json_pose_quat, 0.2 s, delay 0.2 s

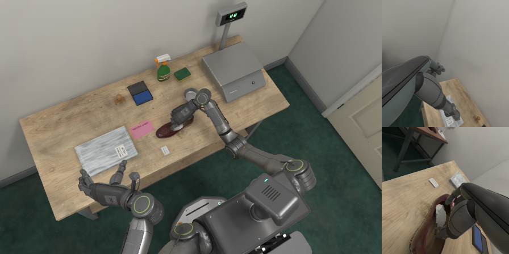R 656 -29 59, 16 13 -98, -19 98 10, 49, tips 18 9 148, 18 101 150, 8 52 88, -12 48 78, -25 47 71. L 423 414 606, 78 -19 -60, -20 -98 4, 114, tips 18 13 147, 25 -124 148, 5 -124 149, -15 -125 145, -33 -123 122. Camera 109 370 1584, 30 -27 -91, -48 -87 10
{"right": {"position": [0.656, -0.029, 0.059], "rotation": [0.086, -0.091, 0.990, 0.058], "gripper": 0.049, "thumb": [0.018, 0.009, 0.148], "index": [0.018, 0.101, 0.150], "middle": [0.008, 0.052, 0.088], "ring": [-0.012, 0.048, 0.078], "little": [-0.025, 0.047, 0.071]}, "left": {"position": [0.423, 0.414, 0.606], "rotation": [0.065, 0.890, -0.082, 0.443], "gripper": 0.114, "thumb": [0.018, 0.013, 0.147], "index": [0.025, -0.124, 0.148], "middle": [0.005, -0.124, 0.149], "ring": [-0.015, -0.125, 0.145], "little": [-0.033, -0.123, 0.122]}}

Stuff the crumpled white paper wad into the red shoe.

{"right": {"position": [0.658, -0.033, 0.066], "rotation": [0.061, -0.098, 0.970, 0.215], "thumb": [0.018, 0.010, 0.148], "index": [0.018, 0.102, 0.150], "little": [-0.025, 0.047, 0.070]}, "left": {"rotation": [0.064, 0.890, -0.082, 0.444]}}
